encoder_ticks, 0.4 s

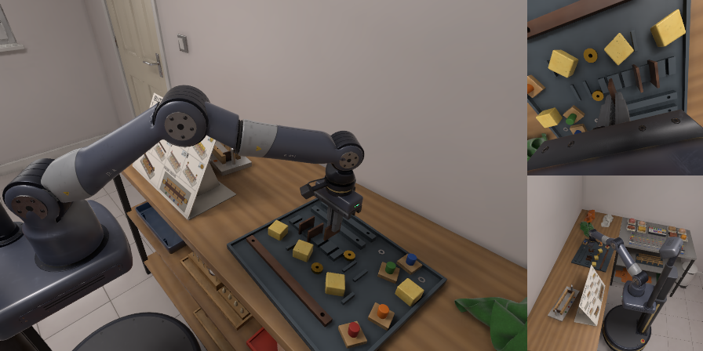R joints 38 68 33 1 78 -33, 581 -405 101, 4 0 -100, 10 99 0, 5. Torso joints 575. Base. Camera 69 -709 649, 55 61 -57, 74 -67 0
2484,2820,2419,2062,2931,1676,5,575,0,0,2048

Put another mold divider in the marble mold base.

2391,2690,2557,2057,2925,1780,0,575,0,0,2048
